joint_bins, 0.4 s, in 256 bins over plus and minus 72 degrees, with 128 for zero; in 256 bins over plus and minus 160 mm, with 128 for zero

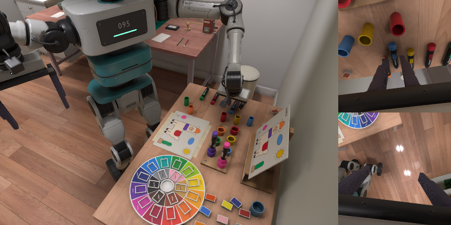R joints -2 114 22 115 -60 96 -149, 336 -381 337, 0 0 -100, 0 -100 0, 128. L joints 95 36 -127 84 -92 85 -19, 455 369 50, -20 46 -87, -91 -41 0, 29. Torso joints 377. Base. Camera 912 -332 759, -59 41 -70, 59 81 -2

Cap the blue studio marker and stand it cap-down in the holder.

128 128 128 128 128 128 128 255 121 127 131 124 124 126 128 58 127 128 128 128
